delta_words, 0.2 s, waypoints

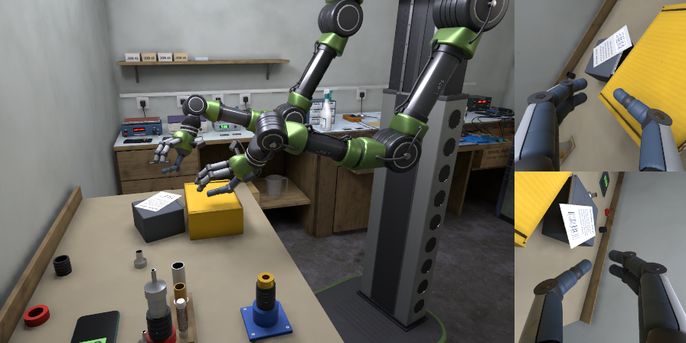R -286 336 994, -39 37 -84, -16 -93 -34, 24, tips 0 -21 146, 12 20 147, -12 20 146. L -134 349 839, -87 50 -1, 39 69 62, 37, tips 0 28 146, 12 -27 147, -12 -26 147. Base. Camera 485, 0 34 94, 100 0 0

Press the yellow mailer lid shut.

R right 0 open 1t500500500i500501500m500500500 L left 15 down 7 near 14 tipaway 16 ccw 20 tipright 7 open 1t500500500i500500500m500501500 B500500500
